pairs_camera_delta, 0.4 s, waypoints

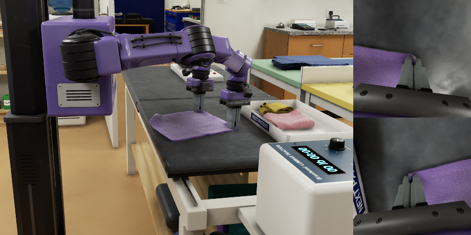R 192 26 1443, -6 97 25, -88 7 -47, 5. L 84 -33 1643, -6 97 25, 88 -7 46, 6. Base. Camera 439, 1 -96 -28

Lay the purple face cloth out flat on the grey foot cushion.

R: position x=-2 y=+2 z=-1 rotation rx=-0.2 ry=-0.1 rz=+0.1 grip=+1 | L: position x=-2 y=+2 z=+0 rotation rx=-0.3 ry=-0.1 rz=+0.4 grip=+1 | base forward=+0 left=+0 turn_left=+0.0
